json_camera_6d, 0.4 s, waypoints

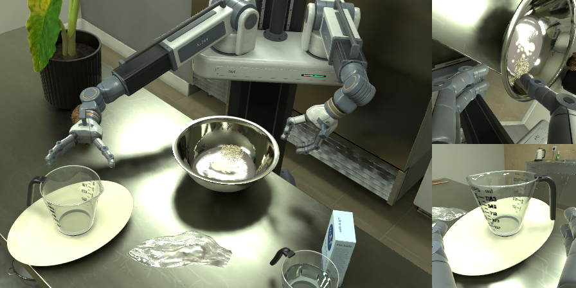R -373 51 1539, 0 74 -67, -100 -5 -6, 126, tips 0 -85 139, 12 84 141, -12 84 141. L 222 -7 1608, -63 55 55, -77 -57 -30, 42, tips 0 30 145, 12 -29 147, -12 -29 147. Camera 1144, 7 -78 -63
{"right": {"position": [-0.373, 0.051, 1.539], "rotation": [0.075, -0.667, -0.741, -0.997, -0.048, -0.058], "gripper": 0.126, "thumb": [0.000, -0.085, 0.139], "index": [0.012, 0.084, 0.141], "middle": [-0.012, 0.084, 0.141]}, "left": {"position": [0.222, -0.007, 1.608], "rotation": [-0.144, 0.612, -0.778, -0.767, -0.566, -0.303], "gripper": 0.042, "thumb": [0.000, 0.030, 0.145], "index": [0.012, -0.029, 0.147], "middle": [-0.012, -0.029, 0.147]}}

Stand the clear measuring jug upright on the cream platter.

{"done": true}
